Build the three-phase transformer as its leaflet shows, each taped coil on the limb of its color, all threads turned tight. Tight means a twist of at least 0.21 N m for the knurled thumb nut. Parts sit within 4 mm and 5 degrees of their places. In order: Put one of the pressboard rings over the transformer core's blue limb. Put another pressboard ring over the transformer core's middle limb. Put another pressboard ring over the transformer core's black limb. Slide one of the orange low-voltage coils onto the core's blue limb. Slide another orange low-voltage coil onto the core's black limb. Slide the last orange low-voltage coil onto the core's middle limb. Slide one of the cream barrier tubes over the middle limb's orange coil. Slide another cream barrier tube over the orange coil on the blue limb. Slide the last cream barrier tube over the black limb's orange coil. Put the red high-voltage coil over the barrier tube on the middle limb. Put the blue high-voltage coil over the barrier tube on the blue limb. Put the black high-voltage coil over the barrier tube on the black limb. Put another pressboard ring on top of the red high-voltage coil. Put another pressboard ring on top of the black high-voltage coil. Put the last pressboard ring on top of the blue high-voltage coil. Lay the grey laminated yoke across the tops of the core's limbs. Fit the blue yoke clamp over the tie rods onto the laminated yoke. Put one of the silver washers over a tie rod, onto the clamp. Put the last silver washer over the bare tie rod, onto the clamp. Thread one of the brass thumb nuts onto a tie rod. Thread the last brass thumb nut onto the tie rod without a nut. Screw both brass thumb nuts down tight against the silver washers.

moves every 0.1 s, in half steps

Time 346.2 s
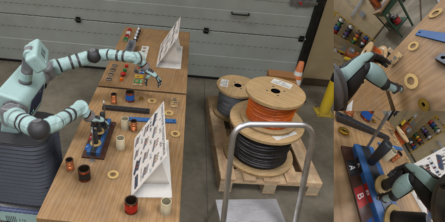C535 R427797623500600500590500544053t513505604i518571606m503569605e376738545 L495784725500600500400500507067t513500604i518421605m504422605e399746745

R498474501t500499500i500501500m500501500 L498562501m500499500
R500450500t500498500i500501500m500502500 L496568501
R503430501t500498500i500502500m500502500 L496558501500498500500
R509420507t500497500i500503500m500503500e496466514 L496540501
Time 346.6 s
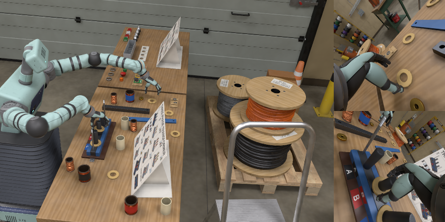C535 R427790623500600500590500544056t513503604i518572606m503571605e374734546 L495797726500600500400500507068t513501604i518421605m504421605e400753747

R522430513t500496500i500506500m500507500e506468523 L496520501
R535450521t500498500
R556474531i500503499
R571494538 L497496499
